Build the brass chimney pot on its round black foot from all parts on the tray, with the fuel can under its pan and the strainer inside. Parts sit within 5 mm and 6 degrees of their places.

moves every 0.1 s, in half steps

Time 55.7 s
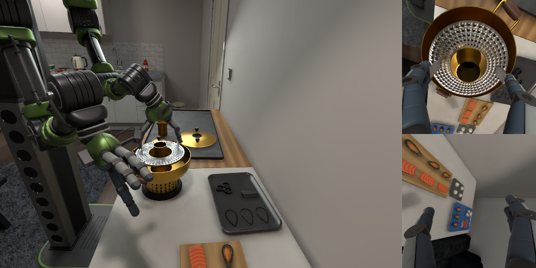C526 R474566318566546441527412461126t500425646i512574647m488574647e386569392 L469586408499600500596501529126t500574644i512425645m488425645e401547471

L497588503
L497572503
L497554503
L497542503
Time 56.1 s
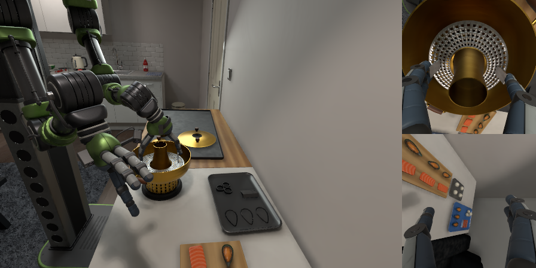C526 R474566318566546441527412461126t500425646i512574647m488574647e386569392 L469597408499600500596501529126t500574644i512425645m488425645e400549472

L497526503
hold
hold
hold
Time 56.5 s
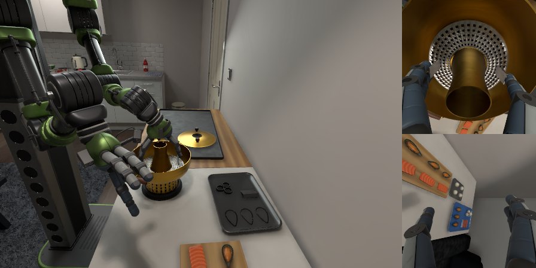C526 R474566318566546441527412461126t500425646i512574647m488574647e386569392 L468601409500600500596500529126t500575644i512425645m488425645e399549473

Lt500474506i500525506m500522506
Lt500492503i500508503m500507503
Lt500501500i500499500m500499500
Lt500502500i500498500m500498500
Lt500502500i500497499m500497499
Lt500503499i500497498m500497498
Lt500506497i500494497m500495497
Li500497498m500497498
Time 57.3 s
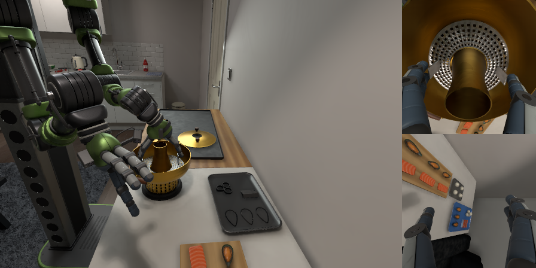C526 R474566318566546441527412461126t500425646i512574647m488574647e386569392 L468601409499600500596501529126t500581642i512420643m488420643e399549473

Lt500502499m500499499
Li500501500
hold
hold
L499462502499500497500
